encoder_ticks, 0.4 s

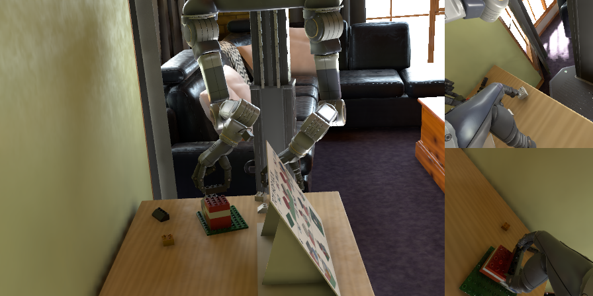R joints -40 28 13 74 -44 -98 81, 502 -91 127, 0 -1 -100, 49 -87 0, 57, tips 16 10 124, 24 83 125, 6 83 125, -10 43 56, -22 42 51. L joints 44 5 -50 91 41 -98 -93, 338 91 65, 0 0 -100, 22 97 0, 96, tips 15 12 123, 23 -103 125, 6 -106 125, -10 -40 66, -21 -39 59. Torso joints 649. Base. Camera 2005 337 777, -92 -24 -32, -23 97 -8
1593,2365,2201,2893,1547,936,2967,57,16,10,124,24,83,125,6,83,125,-10,43,56,-22,42,51,2551,2110,1476,3082,2518,938,993,96,15,12,123,23,-103,125,6,-106,125,-10,-40,66,-21,-39,59,649,0,0,2048

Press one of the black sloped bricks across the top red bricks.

1594,2369,2205,2859,1548,953,3002,43,19,45,116,23,63,122,6,64,120,-10,43,56,-22,42,51,2551,2110,1476,3081,2518,938,993,96,15,12,123,24,-106,124,6,-106,125,-10,-40,66,-21,-39,59,649,0,0,2048
